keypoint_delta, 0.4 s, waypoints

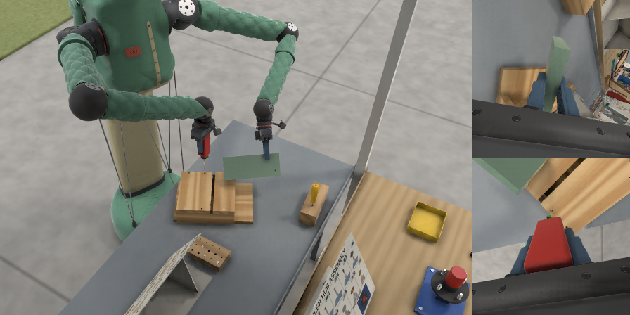R -113 1358 1416, 0 100 0, -50 0 -86, 42. L 158 1429 1427, 8 72 -69, 5 -70 -71, 18. Base. Camera 1612, 1 71 71, 100 -2 0

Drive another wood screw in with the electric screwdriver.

R498516500497500492506500510 L500500500499511513501487488
